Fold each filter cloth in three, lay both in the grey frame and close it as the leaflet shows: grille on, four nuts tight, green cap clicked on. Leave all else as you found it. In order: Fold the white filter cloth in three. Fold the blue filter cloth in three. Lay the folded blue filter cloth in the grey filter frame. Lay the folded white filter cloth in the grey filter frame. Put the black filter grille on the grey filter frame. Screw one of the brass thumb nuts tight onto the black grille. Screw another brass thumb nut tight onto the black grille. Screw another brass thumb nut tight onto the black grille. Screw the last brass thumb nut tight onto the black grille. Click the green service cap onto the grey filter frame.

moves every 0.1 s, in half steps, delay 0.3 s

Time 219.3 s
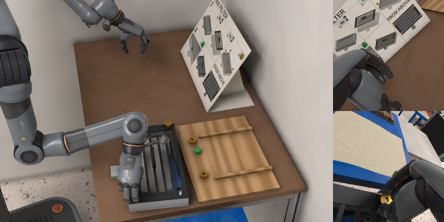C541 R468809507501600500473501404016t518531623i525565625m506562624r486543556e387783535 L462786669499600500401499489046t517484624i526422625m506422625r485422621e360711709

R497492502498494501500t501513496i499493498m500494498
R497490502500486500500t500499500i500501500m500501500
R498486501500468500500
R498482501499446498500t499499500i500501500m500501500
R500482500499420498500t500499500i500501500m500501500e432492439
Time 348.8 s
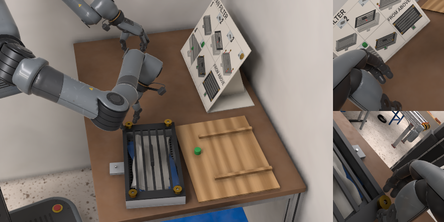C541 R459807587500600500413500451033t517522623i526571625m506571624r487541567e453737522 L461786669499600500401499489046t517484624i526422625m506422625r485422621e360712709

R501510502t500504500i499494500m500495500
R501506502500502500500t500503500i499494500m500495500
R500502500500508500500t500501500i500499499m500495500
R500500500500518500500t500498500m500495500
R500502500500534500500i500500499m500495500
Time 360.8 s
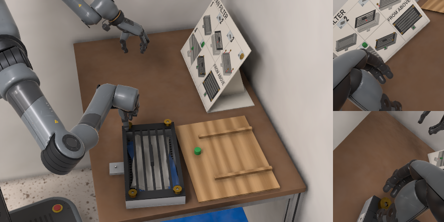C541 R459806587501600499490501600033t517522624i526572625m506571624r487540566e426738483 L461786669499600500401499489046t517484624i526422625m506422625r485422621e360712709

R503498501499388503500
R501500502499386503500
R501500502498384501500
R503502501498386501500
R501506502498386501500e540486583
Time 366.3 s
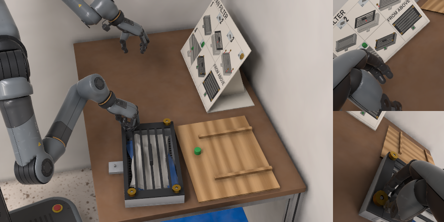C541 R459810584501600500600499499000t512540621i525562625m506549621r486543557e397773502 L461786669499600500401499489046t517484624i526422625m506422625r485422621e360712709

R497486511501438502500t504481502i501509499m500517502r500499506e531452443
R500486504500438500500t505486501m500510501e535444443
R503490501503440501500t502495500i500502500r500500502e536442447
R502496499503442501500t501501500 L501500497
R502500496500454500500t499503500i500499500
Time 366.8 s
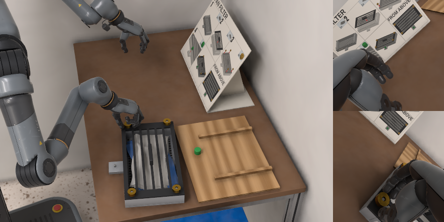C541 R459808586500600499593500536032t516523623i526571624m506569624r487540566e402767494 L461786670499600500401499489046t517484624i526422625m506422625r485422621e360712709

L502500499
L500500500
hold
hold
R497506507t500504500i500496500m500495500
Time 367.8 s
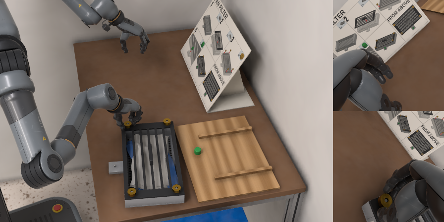C541 R459809587499600500574501568027t517525623i525569624m506567624r487541567e409756486 L462786669499600500401499489046t517484624i526422625m506422625r485422621e360712709

R500500500500518500500t500499500i500496500m500501500
R500500500500528500500i500496500
R500500500500532500500t501500500i500501500m500498499
R500500500500532500500t501511498i500497499m500493498r500500498
R500500500500532500500t502521494i499492497m500489496r500500497
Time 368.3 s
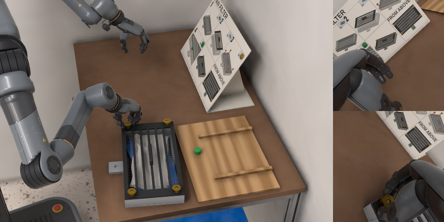C541 R458809588499600500580501560022t517526623i525563625m506566625r487541567e408759488 L462786669499600500401499489046t517484624i526422625m506422625r485422621e360712709

R502500499500532500500t502524492i499489496m500487495
R502500499499532498500r500500497
R502500499499532498500t504525491i499490497m500485494r500500497
R502500496498532501500t506528489i499489496m500483492r500500497e493522530
R502500496498534501500t508532487i499488496m500481491r500500497
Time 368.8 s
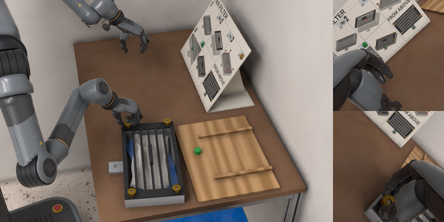C541 R458809588499600501594501534017t515530623i525560623m506565625r487541564e402767494 L461786669499600500401499489046t517484624i526422625m506422625r485422621e360712709

R502500496500534500500r500500497 L501500497
R502500496500532500500
R501500494498520501500t511532486r500501498
hold
hold
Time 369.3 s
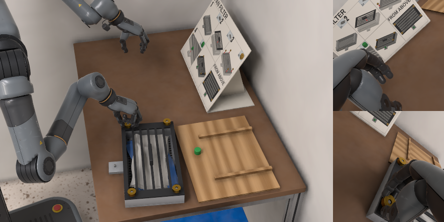C541 R458809589499600501600501505016t512530623i525559624m506565625r487541559e399773503 L461786669499600500401499489046t517484624i526422625m506422625r485422621e360712709

Rt513532487r500501499
Rt511524492i499492497m500485494
R501498494t504509498i500497499m500495498
R501490494t499500500i500501500m500501500r500499501
R503468493500500500500t499499500i500501500m500501500
R506444491499492498500t500499500i500501500m500501500
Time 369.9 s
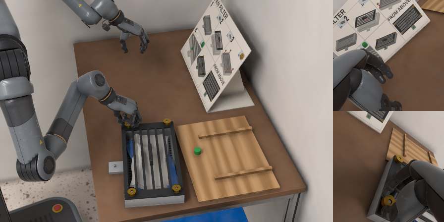C541 R458809589499600500600501500016t512530623i525559624m506565625r487542557e398775506 L461786669499600500401499489046t517484624i526422625m506422625r485422621e360712709

R525446487500472500500t501497500i500503500m500503500r500500501e531476471
R556462480500450500500t503492500i501510500m500508499r500499504
R590486467500424500500t504491500i501511500r500499506
R612506456500406500500t504494501i501509501m500504500r500499506
R613512454503406501500r500500504
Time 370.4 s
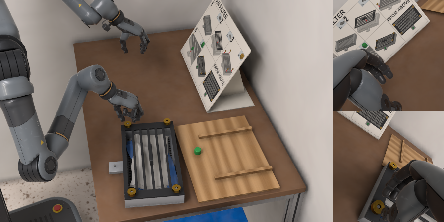C541 R461801587499600500600501509021t511528623i525562624m506568625r487541558e401773503 L461785669499600500401499489046t517484624i526422625m506422625r485422621e361712709

R606508458504414500500r500500503 L500498500
R601508461504420500500t501500500
R598508460502424499500e578438513
R596510462502426499500e573472542
R591520465504430500500
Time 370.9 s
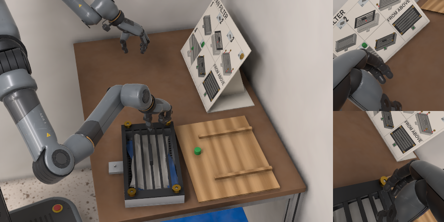C541 R487801577498600499565502576039t516519624i526574625m506574625r487540566e419750486 L462786669499600500401499489046t517484624i526422625m506422625r485422621e360712709

R584532469503434498500
R571540475502442499500
R556538480500454500500
R535526485499470498500
R514512492499486498500
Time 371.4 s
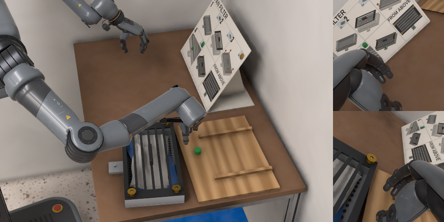C541 R512806567499600500502500600038t516519624i526574625m506574625r487540567e439743500 L462785669499600500401499489046t517484624i526422625m506422625r485422621e360712709

hold
hold
hold
hold
R503500501
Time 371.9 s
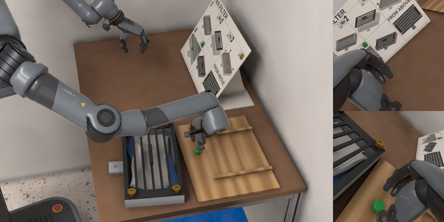C541 R520812565499600501478499597038t516519624i526574625m506574625r487540567e448743515 L461786669499600500401499489046t517484624i526422625m506422625r485422621e360712709

hold
R500500500
hold
hold
R500510500t500503500i500496500m500497500
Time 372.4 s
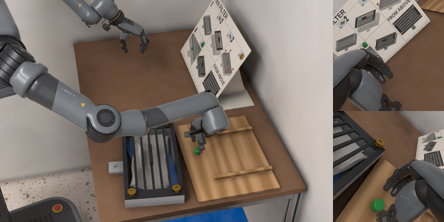C541 R520812564499600500478499598038t516519624i526574625m506574625r487540567e448743515 L462786669499600500401499489046t517484624i526422625m506422625r485422621e360712709

R499520498t500506500i499494500m500494500
R497524499i499494500
R499520498t500505500i499494500m500494500
R499516498t500505500i499494500m500494500
R500510500i499494500m500494500
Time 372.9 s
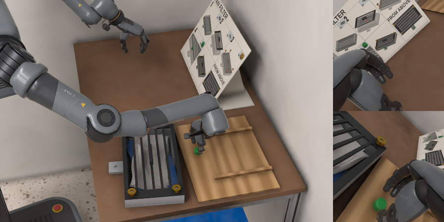C541 R520814564499600500478499598033t517522624i526571625m506571625r487540567e448743516 L461786669499600500401499489046t517484624i526422625m506422625r485422621e360712709

Rt500504500i499493500m500494500
Rt500500499i500498500m500494500
R499502498i500499499m500494500
R499502498t501508498i499494498m500497498
Rt502520495i499489497m500494496r500500498
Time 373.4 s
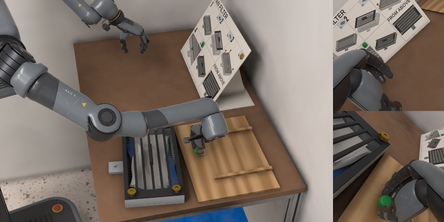C541 R520818564499600501478499598018t516528624i525563626m506562625r487540567e448744518 L461785669499600500401499489046t517484624i526422625m506422625r485422621e360712709

R500496500t503526492i499486496m500492495r500500497
R500474500m500491496
R497446499t503523493i499486495r500500497
R486422497r500500497
R470414493500502500500t503524492i499485494m500490495r500500497
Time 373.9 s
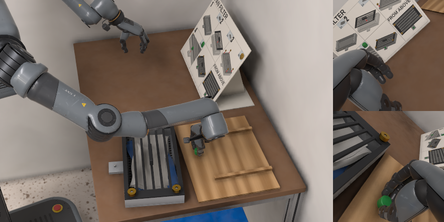C541 R520817564499600500478499598015t516529623i525561625m506559624r487540565e448744518 L461785669499600500401499489046t517484624i526422625m506422625r485422621e360712709

R427438482500504500500t504527491i499483494m500489495r500500497e453478402
R386470472500504500500t504529489i499482493m500487494r500500497e427476383
R365492468501504502500t505531488i498481493e412472385
R361498469502504503500r500501498e412460399
R361500469501504502500
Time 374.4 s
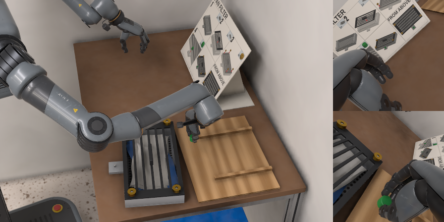C541 R513800562500600500480500598014t516530623i525561625m506559624r487540560e442740501 L462786669499600500401499489046t517484624i526422625m506422625r485422621e360711709

R363500469501506502500
R372500471r500501499
R387500474502504503500e444416462
R396506477e452416471
R406516481499504503500e451448478
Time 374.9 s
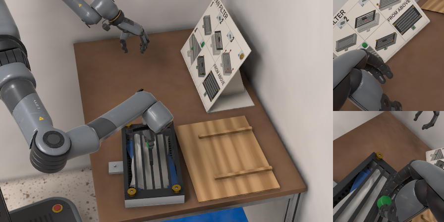C541 R476798553501600500484500599014t516530623i525561626m506559624r487541558e418726474 L462786669499600500401499489046t517484624i526422625m506422625r485422621e360712709

R429530485499504503500e464480487
R464544492499504503500e491502496 Le500500500
R490540495t505528489i499482493m500489494r500501499e506512501
R502520499500502500500t504523492i499485494m500491496e507506503
R500506500t504522493
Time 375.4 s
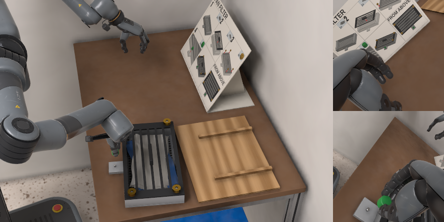C541 R450802547500600500488500599014t516530623i525561626m506559624r487542557e405710466 L461786669499600500401499489046t517484624i526422625m506422625r485422621e360712709

Rm500492496
Ri499485495
hold
R502502499
R506514501
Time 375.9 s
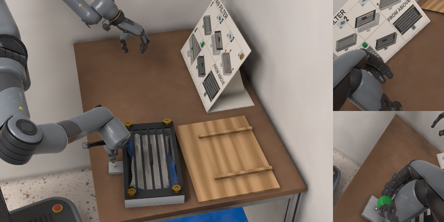C541 R449807547499600500490500599014t516529624i525561625m506559624r486543556e406711467 L462786669499600500401499489046t517484624i526422625m506422625r485422621e360711709

R507526500
R507526500
R504520500
R503512501
hold
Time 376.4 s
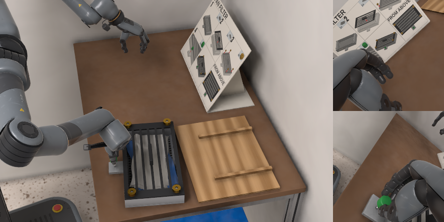C541 R450810547499600500490500599014t516529624i525561626m506559624r486543556e406714467 L461786669499600500401499489046t517484624i526422625m506422625r485422621e360711709

hold
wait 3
R498498501
hold
hold
hold
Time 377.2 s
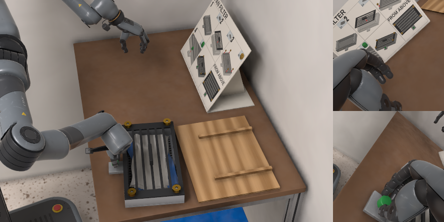C541 R450813547499600500490500599014t516529624i525561626m506559624r486543556e406717467 L461785669499600500401499489046t517484624i526422625m506422625r485422621e360711709

R500502500
R499508498
R499510498
R500510500
R500510500
R498512501
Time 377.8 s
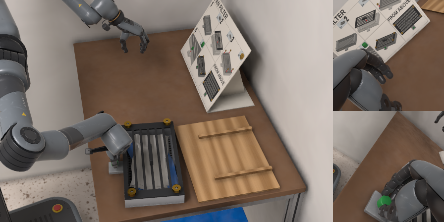C541 R450814547499600500490500599014t516529624i525561626m506559624r486543556e406717467 L461785669499600500401499489046t517484624i526422625m506422625r485422621e360711709

R497516499t504525491i499484494
R499520498t505529489i499483493m500491496
R500500500t504532487i499482493m500488494
R499498498
Rm500487494
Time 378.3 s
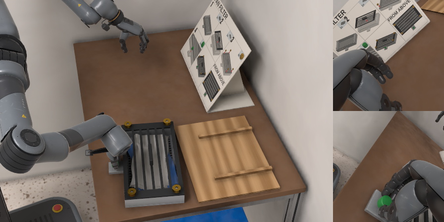C541 R450815547500600500489500599014t516528624i525560625m506558623r486543556e406719468 L461785669499600500401499489046t517484624i526422625m506422625r485422621e360711709

Rt505531488
hold
hold
R499504498
R499508498
